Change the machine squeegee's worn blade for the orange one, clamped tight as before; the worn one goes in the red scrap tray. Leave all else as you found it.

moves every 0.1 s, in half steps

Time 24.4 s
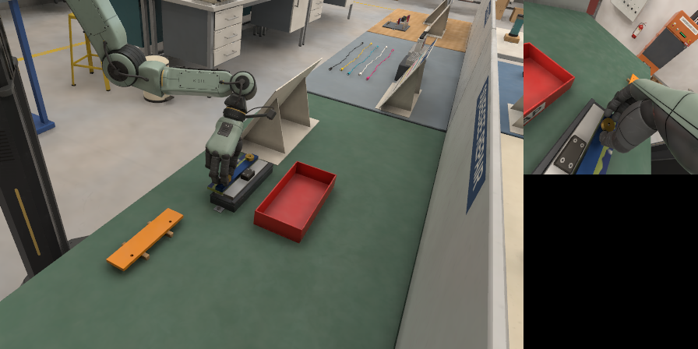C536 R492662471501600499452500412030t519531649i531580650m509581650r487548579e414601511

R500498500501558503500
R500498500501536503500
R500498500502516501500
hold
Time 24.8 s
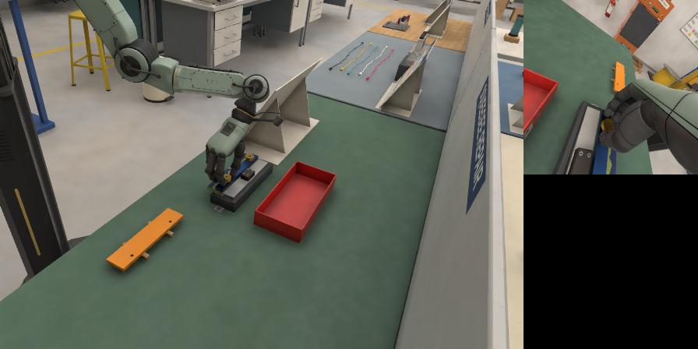C536 R492662471501600499433500426030t519531649i531580650m509581650r487548579e424596509

hold
Rt500501500m500499500
R500502500500498500500t500504500i500496500m500496500
Rt500505500
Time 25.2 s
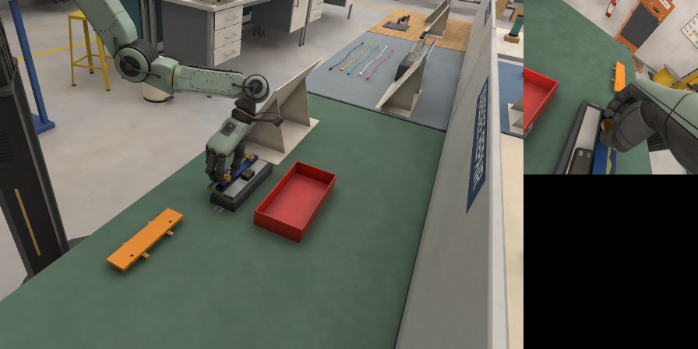C536 R492662471500600500433500426028t519532649i531580650m509580650r487548579e424596509

R498500499500496500500i500496500m500495500
R500500500500494500500t500499500i500496500m500495500
R499500502500490500500i500496500m500495500
R500500500500480500500i500496500m499500500
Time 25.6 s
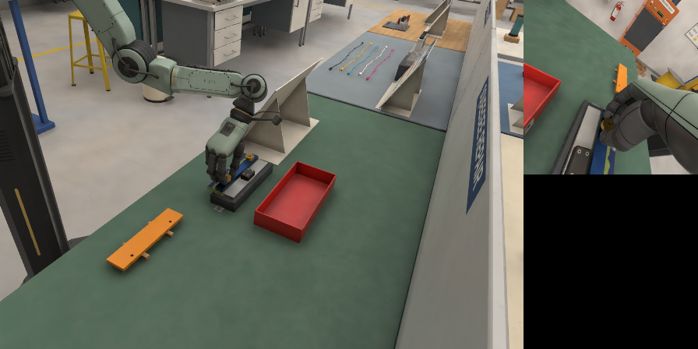C536 R492662471500600500439500421023t519533649i531575650m509575650r487548579e423597509

R500500500500466500500t500504499i500500499m500499499
R499500502500444500500t501509498i499499499m500498499r500500498
R499500502500424500500t501512497i499498499m500495498r500500496
R500500500500416500500i499496499
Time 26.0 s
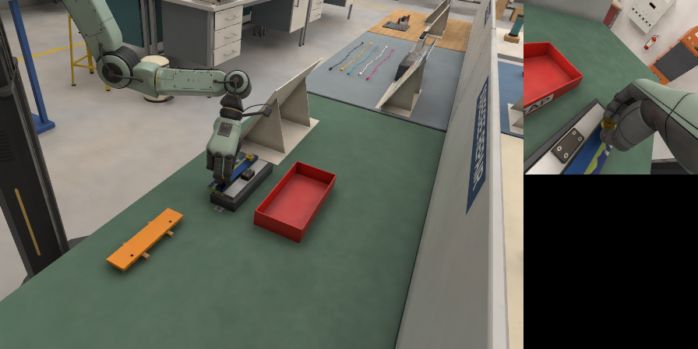C536 R492662472499600501482500402020t521536648i531575650m508575650r487549577e410603511

R498500499499418497500r500500496
R498500499499422497500t499508498r500500497
R500500500501426498500r500500497
R500500500501430498500r500501497
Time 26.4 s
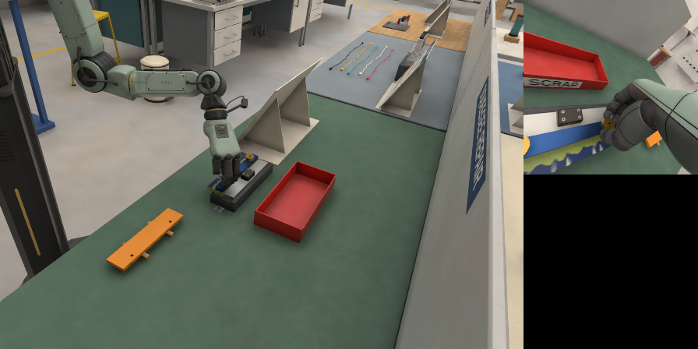C536 R492662472499600501540501408020t520536648i531575649m508575649r487549573e393608512

R500498500499434497500
R500498500499438497500r500501497
R500500500501442498500
R500500500501446498500t499508498r500501497
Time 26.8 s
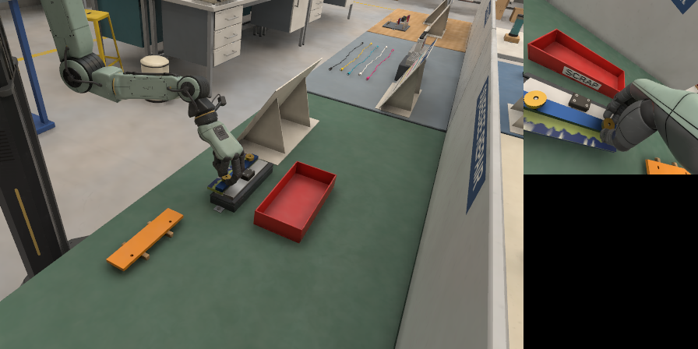C536 R492662472499600500578501437020t520536648i531575649m508575649r487550570e384610512

R500500500501446498500
R500500500501448498500
R500500500500448500500t499508498r500501499
R500500500500446500500
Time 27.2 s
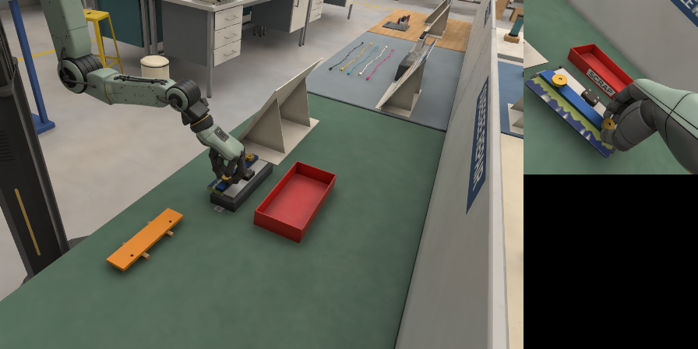C536 R492662472500600500596500473019t520536648i531575649m508575649r487551568e383610511

R500500500500446500500
R500500500500446500500
R500500500502442501500
R500500500502438501500
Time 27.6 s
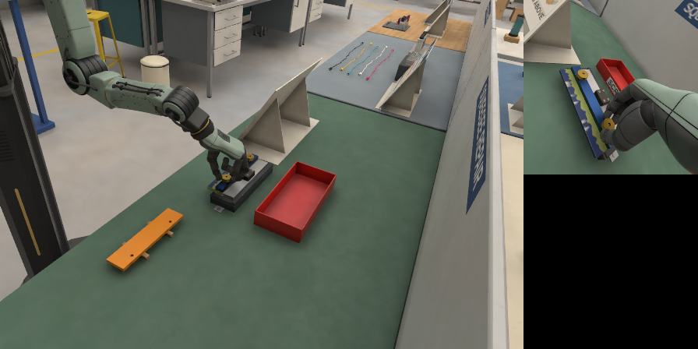C536 R492662472500600500598500517019t520536648i531574649m508575649r487551567e388609507

R500500500500436500500
R500500500500430500500
R500500500502424501500
R500500500501420503500
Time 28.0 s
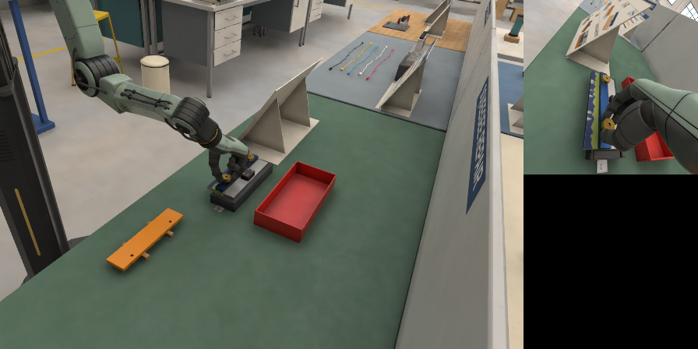C536 R492662471501600500574500567020t520536648i531574649m508574649r487551567e399605497

R500500500501418503500
R500500500501414503500
R500500500499412502500
R500500500499414502500
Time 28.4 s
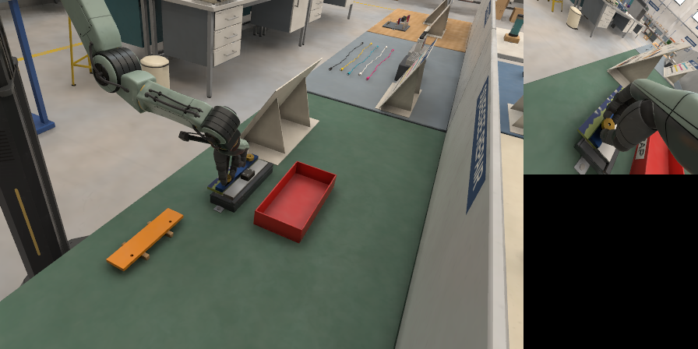C536 R492662471501600500525500597019t520536648i531574649m508574649r487551567e417596487

R500500500499414502500
R500500500499414502500
R500500500499414502500
R500500500498414504500
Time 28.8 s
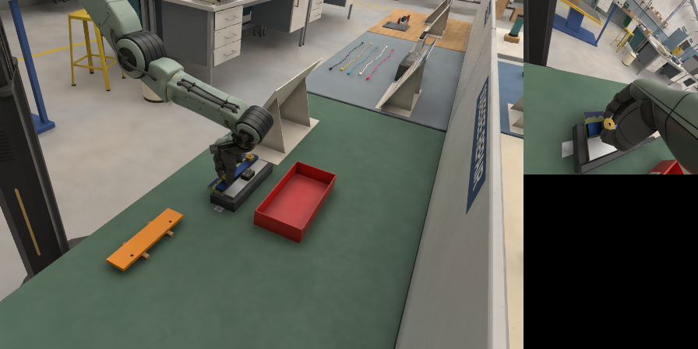C536 R492662471501600501460500592019t520536648i531574649m508574649r487551567e434583483

R501500503496430503500
R499500502497452501500t498508498
R499500502499472502500
hold
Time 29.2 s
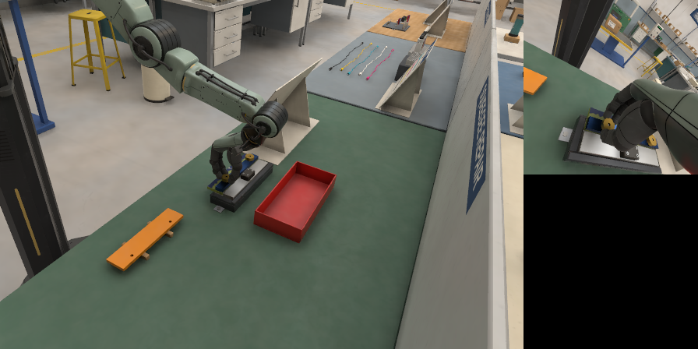C536 R492662471500600501427499568020t519535648i531574649m508574649r487551567e443576485

R500500500497498501500
hold
Rt499506499i500498500m500497499
Rt499503500i500499500m500499500
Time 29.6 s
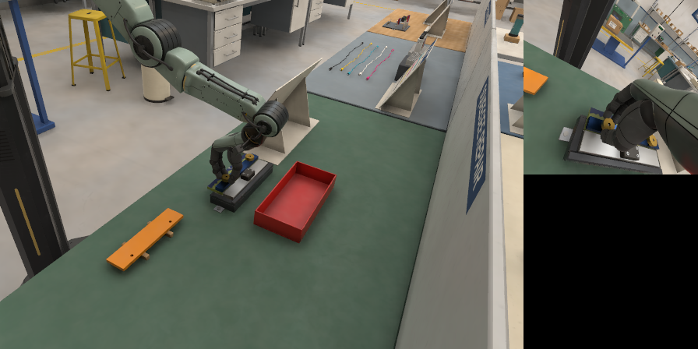C536 R492662471500600501427500568020t519535648i531574649m508574649r487551567e443576485

R499500502498504499500t501500500i500500499m500501500
R499500502500514500500t500499500i500501500
R500500500500528500500
R500500500500550500500t500500499i500502500m500501500
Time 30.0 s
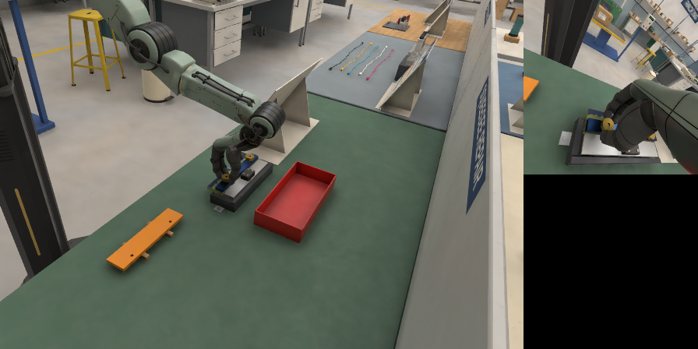C536 R492662472500600500439500579023t519534649i531576650m508576650r487551567e441578485

R498502499500572500500t500499500i500502500m500502500
R498502499500584500500t500498500i500503500m500503500
R498500499500586500500t500498500i500502500m500502500
R498500499501586498500i500502500m500503500r500498504
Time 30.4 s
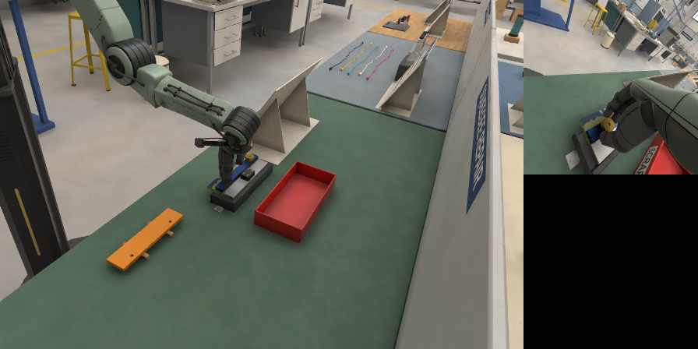C536 R492662471499600499498501600028t519532648i531579649m508578650r487551567e427589484

R498500499501588498500t501500500r500497507
R499502502501588498500i500502500m500502500r500497508
R499502502501588498500r500499507
R498500499501588498500r500500505
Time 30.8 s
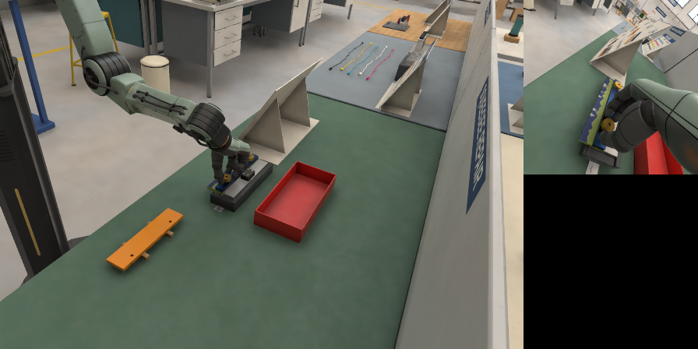C536 R492662472499600500562500579030t519532648i531580649m508580650r487548577e409601491

R498500499498584499500r500500504
R500500500498580499500
R500500500499576497500
R500502500498570499500
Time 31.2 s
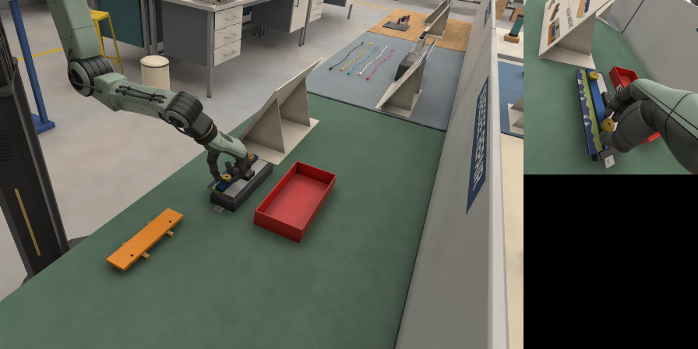C536 R492662471499600501596501530030t519532648i531581649m508580650r487548580e394607502

R500502500498566499500
R500500500498560499500
R500500500498558499500
R500500500496556498500
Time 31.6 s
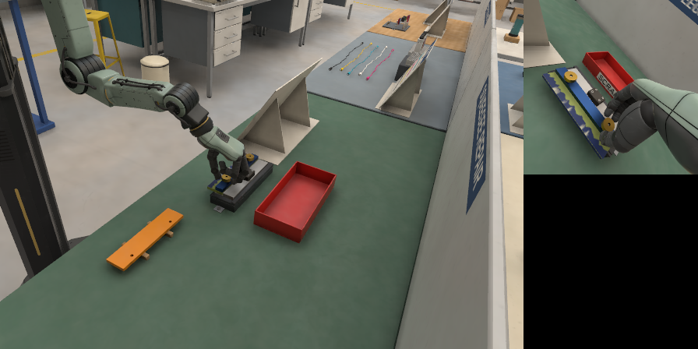C536 R492662471499600501599501483030t520532648i531581649m508580650r487548580e385609509

R499500502498554499500
R499500502498552499500
R501500498498552499500
R501500498497552501500
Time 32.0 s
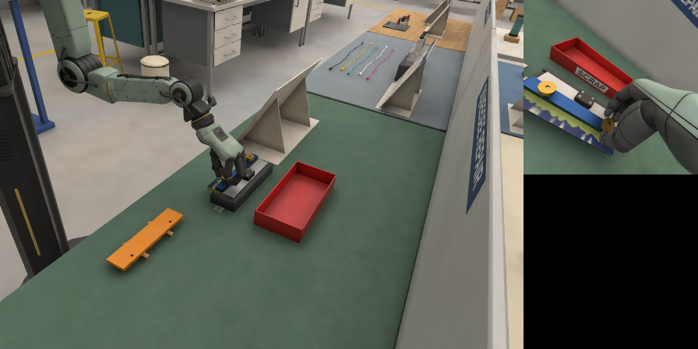C536 R492662471500600501586500449030t520532648i531581649m508580650r487548580e382610512

R500500500499554502500
R502500501500556500500
R502500501498558499500
R500500500499560502500
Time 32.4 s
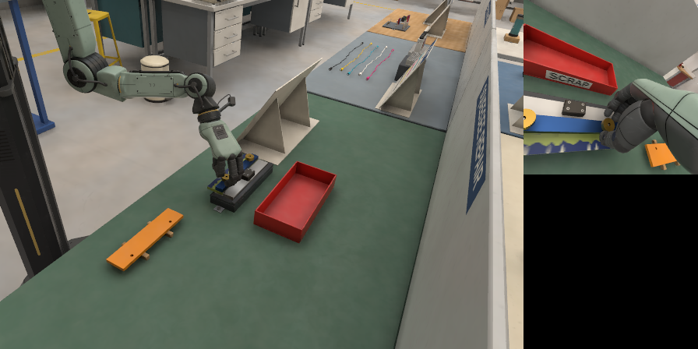C536 R492662471501600500557500418030t520532648i531581649m508580650r487548580e386609513

R500500500499566502500
R502500501499570502500
R502500501501576503500
R502500501501580503500
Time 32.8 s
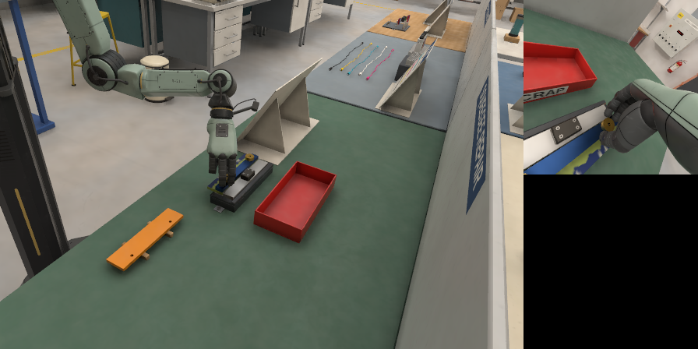C536 R492662471501600500498500400030t520532648i531581649m508580650r487548580e400607512

R500500500501582503500
R500498500501584503500
R500498500501578503500
R500498500501558503500
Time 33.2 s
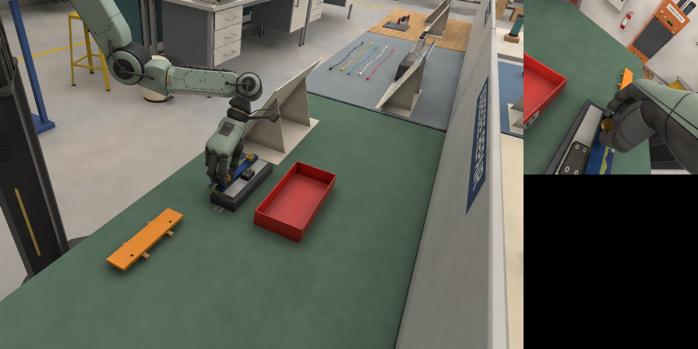C536 R492662471501600499442500419030t520532648i531581649m508580650r487548580e419599510

R500498500501536503500
R500500500502516501500
hold
hold
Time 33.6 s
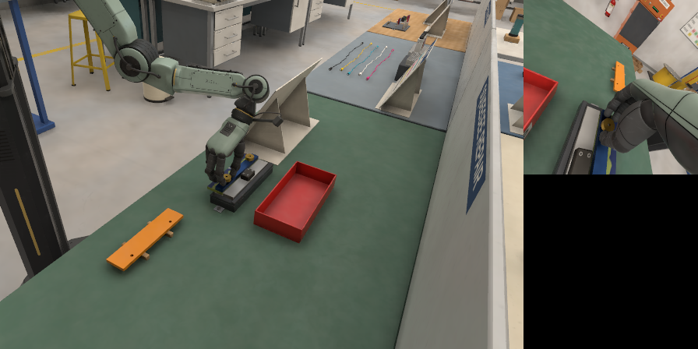C536 R492662471500600500433500426030t520532648i531581649m508580650r487548580e424596509

hold
R500500500t500502500i500499500m500498500
R500500500500498500500t500504500i500497500m500495500
Rt500504500
R499500502500498500500t500504500i500497500m500495500
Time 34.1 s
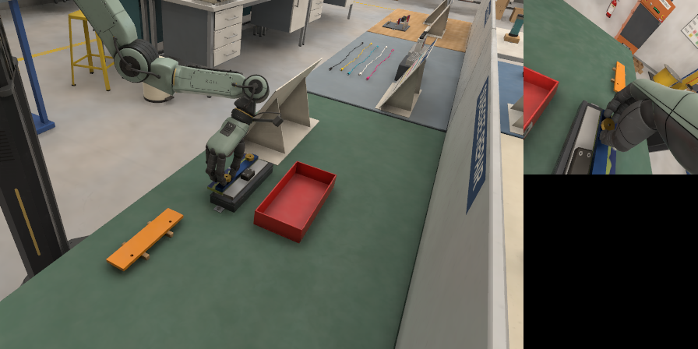C536 R492662471500600500434500425025t520534649i531579649m508577650r487548580e424596509

R500500500500494500500t500499500i500496500m500495500
R500500500500490500500m500498500
R500500500500480500500i500496501m500501500
R500500500500466500500i500496501
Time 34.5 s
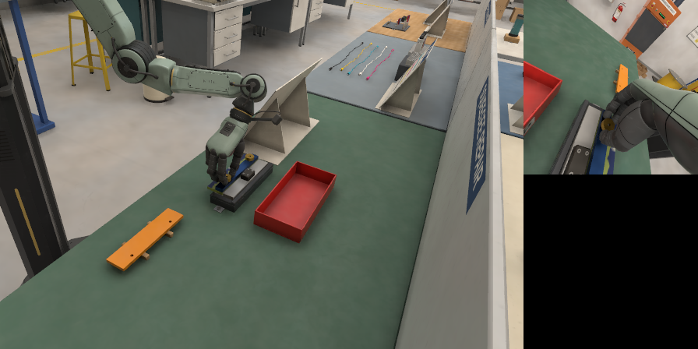C536 R492662471500600500441500420023t520533649i531575650m508575650r487548580e421598510

R500500500500444500500t500501500i499500500m500499500
R499500502500424500500t500505499i499499499m500496499r500500499
R499500502500416500500t500509498i499497498m500494498r500500497
R500500500499418497500t501511497i500495498m500494497r500500496
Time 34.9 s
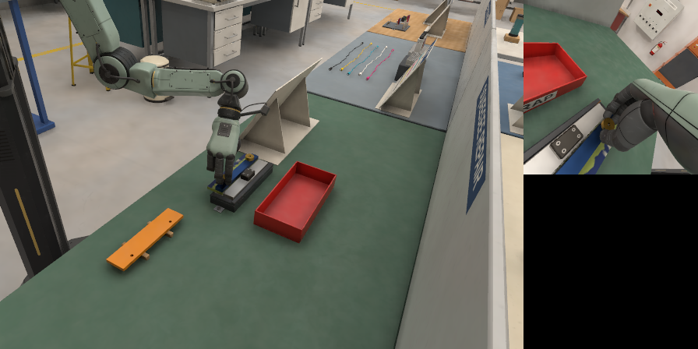C536 R492662472499600501490500401021t520535648i530575650m508574650r487548579e406605512

R500500500499420497500t500509498m500495498
R500498500499424497500t500509498m500495498r500500496
R500498500501430498500
R500498500501436498500i499495499r500500497
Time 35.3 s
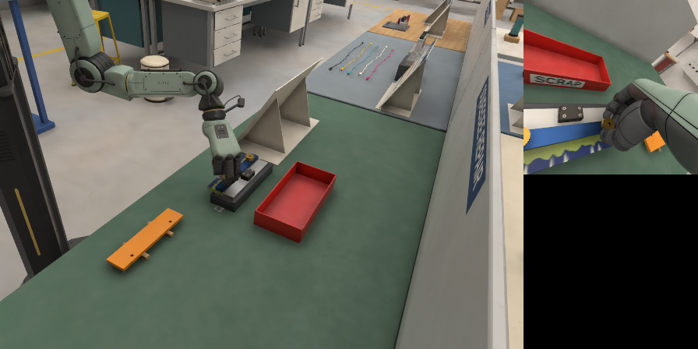C536 R492662471499600500546501411019t520536648i531574650m508574650r487548574e390609512

R500498500499440497500r500501497
R500498500499442497500
R500498500501444498500r500501497
R500498500501446498500
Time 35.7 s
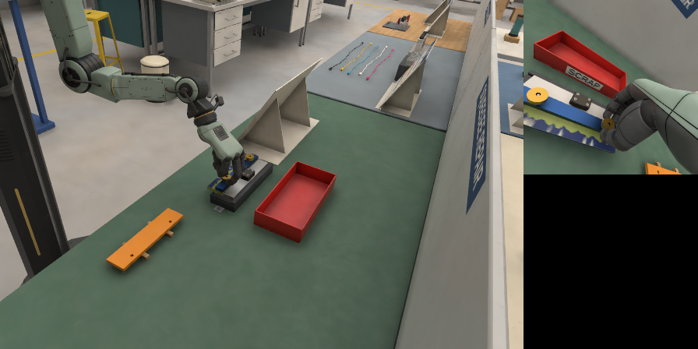C536 R492662471499600500581500441019t520536648i531574650m508574650r487549571e383610512

R500498500501448498500r500501498
R500498500501448498500
R500498500501446498500r500502498
R500498500500446500500
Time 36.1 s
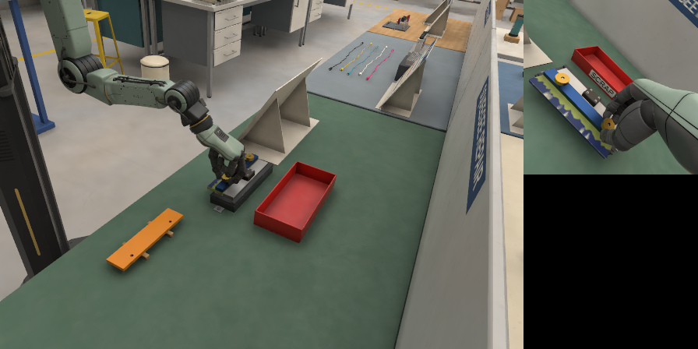C536 R492662471500600500596500473019t520535648i531574650m508574650r487550569e383610511

R500500500500446500500
R499500502502442501500
R499498502502438501500
R500498500500434500500
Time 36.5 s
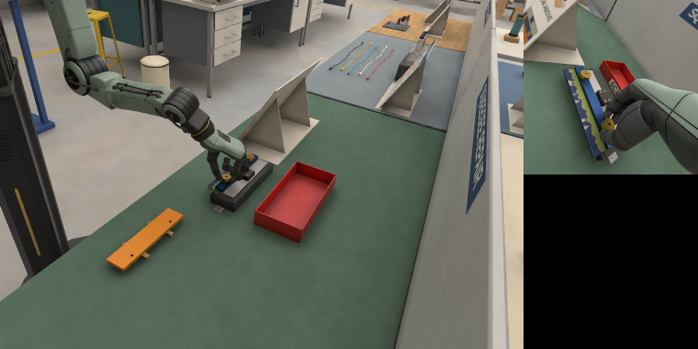C536 R492662472500600500597500523019t520535648i531574650m508574650r487551567e390608505

R500500500500430500500
R500500500501426503500
R500498500501422503500
R500500500500416500500
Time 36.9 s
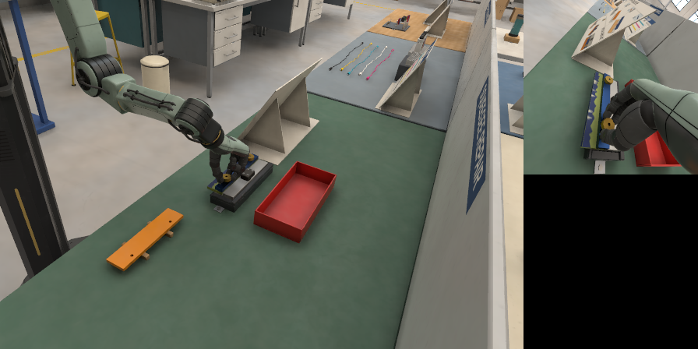C536 R492662472500600500574500567019t520535648i531574650m508574650r487551567e403603495

R500500500500414500500
R500498500501414503500
R500498500500414504500
R500500500499414502500
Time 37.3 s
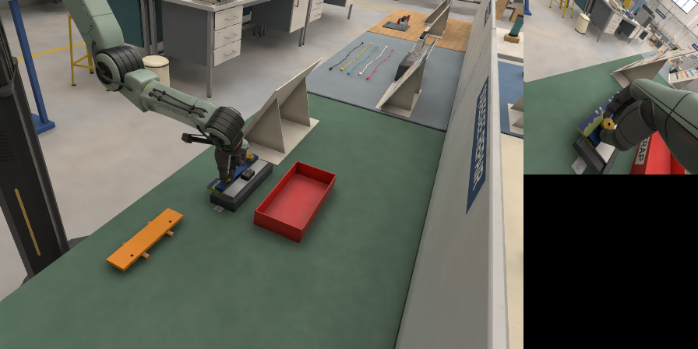C536 R492662472501600500509500600019t520535648i531574650m508573650r487551567e422593485

R500498500499414502500
R500498500499414502500
R500500500497414501500
R500498500497430501500
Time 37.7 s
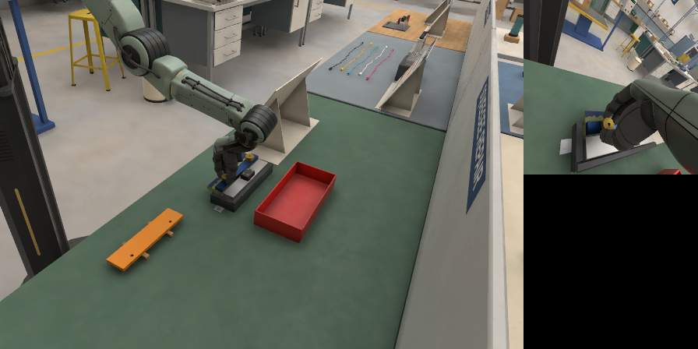C536 R492662472501600501445500584019t520535648i531574650m508573650r487551567e438580484

R500498500496450503500
R501498498496472503500
R501498498497490501500
Rt500507498m500497499
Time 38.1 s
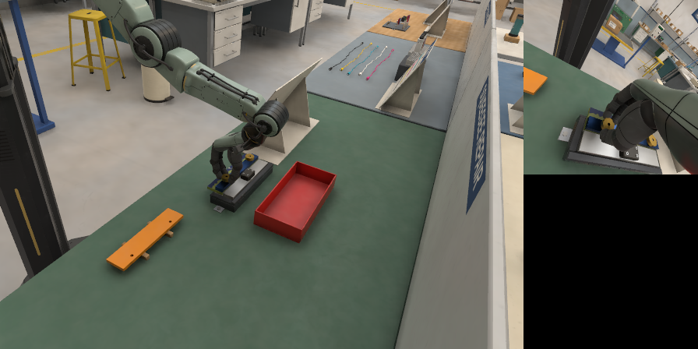C536 R492662472500600500427500568019t520535648i531574650m508574650r487551567e443576486

Rt499506499i499496499
Ri499497499
R498500499500502500500t500503500i500498500m500499500
R498500499500504500500t501500500i501500500m500500499
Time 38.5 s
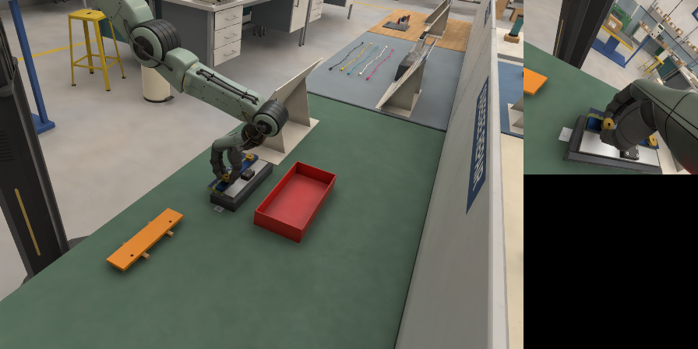C536 R492662472500600500427500569020t520535649i531574650m508574650r487551567e443576486

R500500500500514500500i500501500m500501500
R500500500500528500500t500499500
R498500499500550500500i499501500m500501500
R498500499500572500500t500498500i500502500m500502500
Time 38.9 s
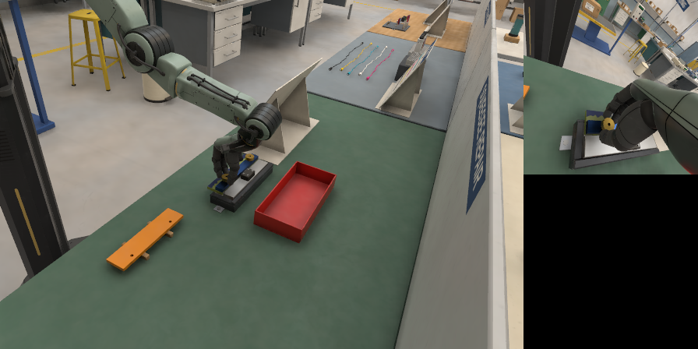C536 R492662472500600499451500587024t520533649i531576650m509576650r487551567e439579484

R498500499500582500500t500496499i500504499m500504499
R498500499501586498500
R499502502501586498500t500499500i500504500m500504500r500499503
R499502502501586498500t500501500r500497507
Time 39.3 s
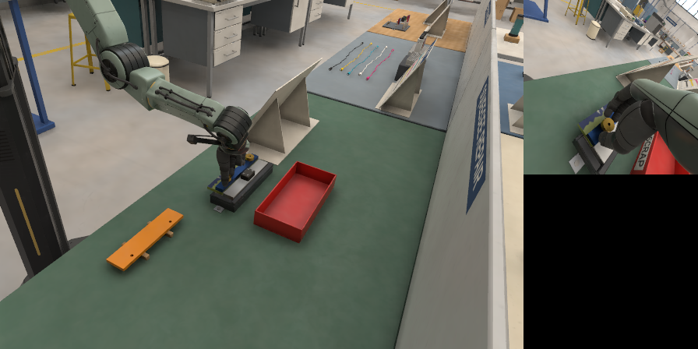C536 R492662471499600499515501599031t520530648i531580650m509580649r487551569e423592485

R497500501501588498500r500497509
R497500501501588498500t499501500r500498508
R500502500501588498500r500500505
R500502500499584497500r500500503
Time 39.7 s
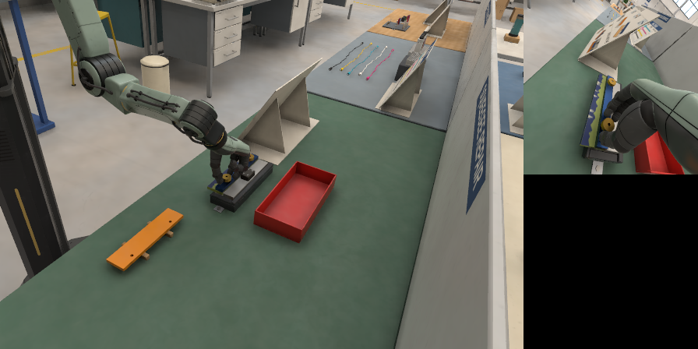C536 R492662471499600500568500573031t520531648i531581650m509581650r487548578e404603494

R499500502498580499500
R499500502498574499500r500500501
R499502502499570497500
R500502500499566497500
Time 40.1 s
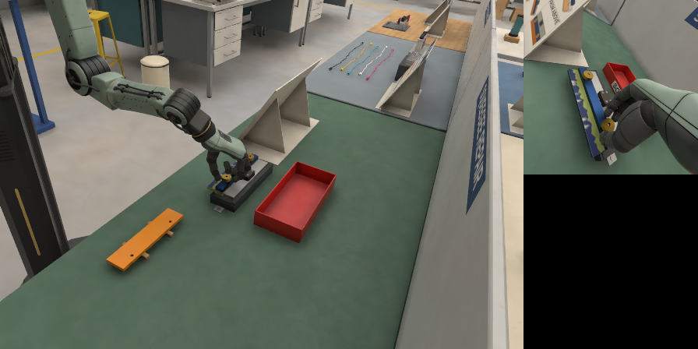C536 R492662472500600501598500517030t519531648i531581650m509581650r487548579e391608504

R500500500498562499500
R500500500498558499500
R500500500498554499500
R499500502498554499500
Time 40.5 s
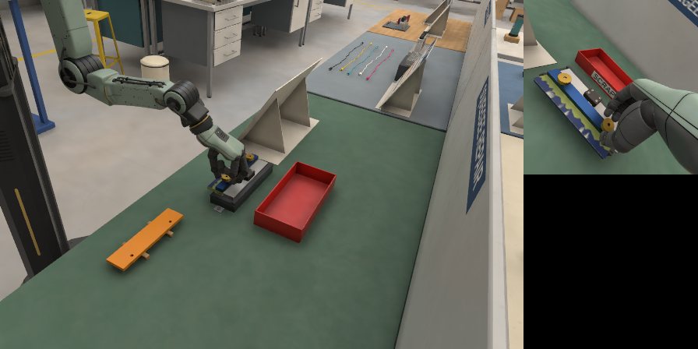C536 R492662471500600501596500473030t519531648i531581650m509581650r487548579e384609510

R499502502497554501500
R500500500497552501500
R500500500500552500500
R500500500500554500500
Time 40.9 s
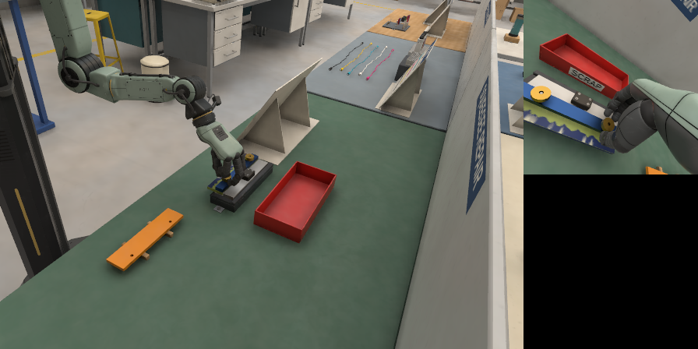C536 R491662471500600501577501436030t519531648i531581650m509581650r487548579e383610512

R502500501497554501500
R502500501497558501500
R500500500500562500500
R500500500502566501500
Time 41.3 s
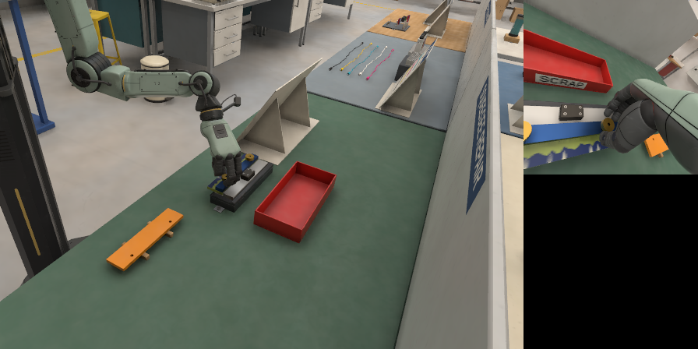C536 R491662471501600500540500408030t519531648i531581650m509581650r487548579e389609513

R502500501501570503500
R502500501499574502500
R502500501499580502500
R500500500501582503500
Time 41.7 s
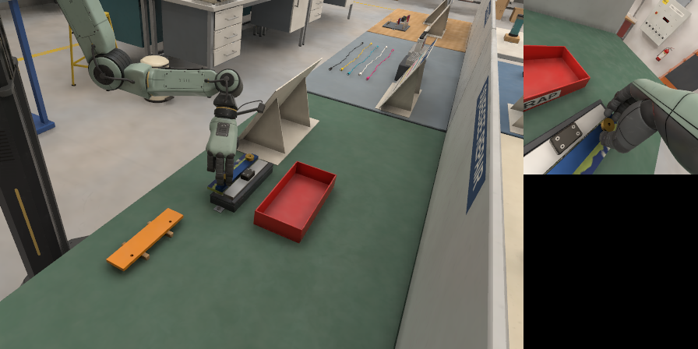C536 R492662471501600500490500401030t519531648i531581650m509581650r487548579e404605512

R500500500501584503500
R500500500501578503500
R500498500503558504500
R500498500503536504500
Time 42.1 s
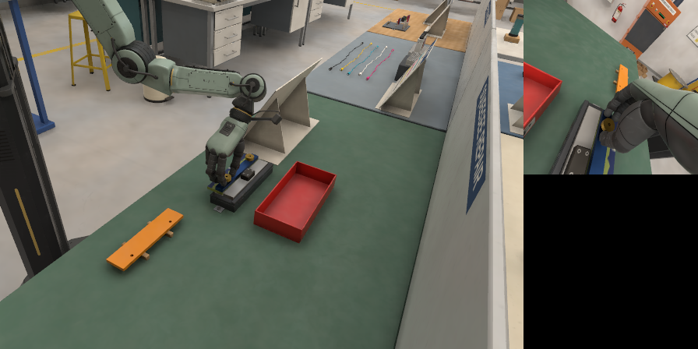C536 R492662471501600499436500423030t519531648i531581650m509581650r487548579e422598510

R500498500502516501500
hold
R497500501
hold
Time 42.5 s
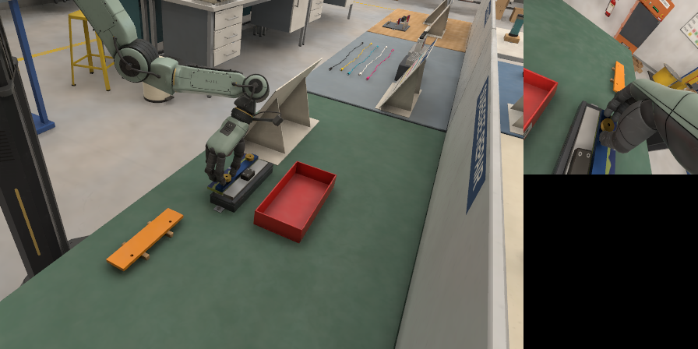C536 R492662471500600500433500426030t519531648i531581650m509581650r487548579e424596509

Rt500502500i500497500m500497500
Rt500504500i500495500m500495500
R502502501500498500500i500495500
Rt500504500i500495500m500495500
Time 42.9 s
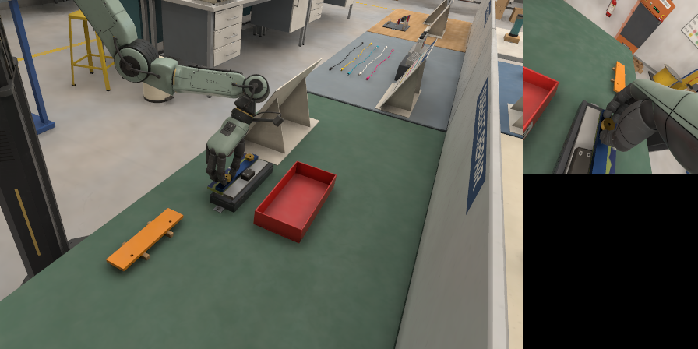C536 R492662472500600500433500425023t519534649i531576650m509577650r487548579e424596509

R500500500500496500500t500498500i500495500m500495500
R498500499500492500500t500498500i500494500m499500500
R500500500500486500500t500503499i499499499m500499499
R501500503500476500500t501509498i499499499m500499499r500500498
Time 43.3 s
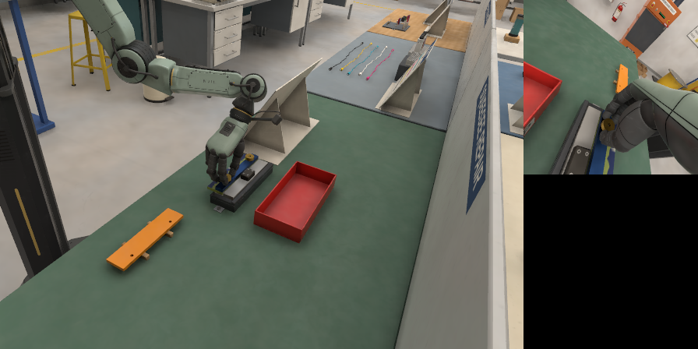C536 R492662471500600500438500421022t519533649i531574651m508575650r487548579e422597509

R499500502500460500500i499498499m500497499r500500496
R500500500500438500500t500507499i499495499
R500500500500422500500i499494498m500496498r500500496
R497500501499418497500t500508498m500495498r500500497
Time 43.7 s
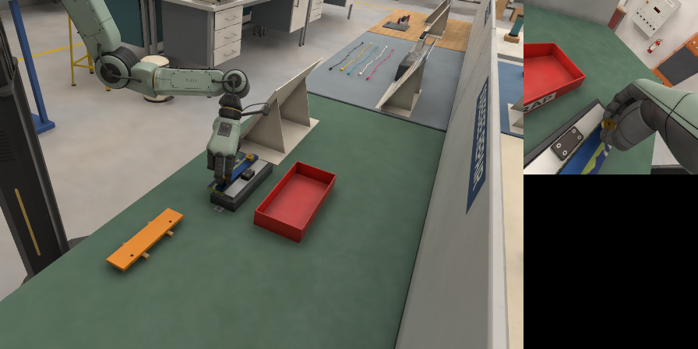C536 R492662472499600501486501401020t520535648i531574650m508575649r487548575e409604512

R498500499499418497500i499494498r500500497
R500500500498422499500t500509498r500501497
R499500502501428498500t499509498r500501497
R498498499501432498500r500501497
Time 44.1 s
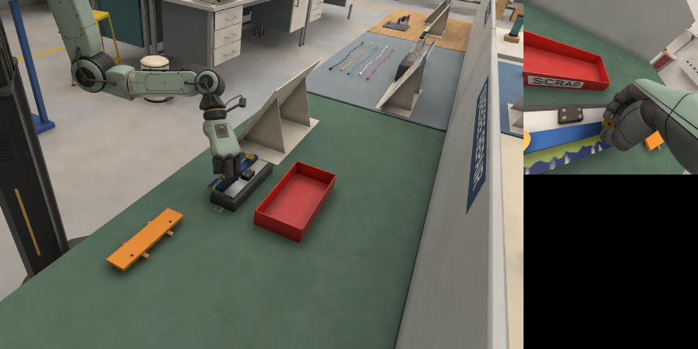C536 R492662472499600500544501410020t520535648i531574650m508575649r487549571e392608512

R498498499499436497500
R500500500499440497500r500501498
R500500500501444498500
R498500499501446498500
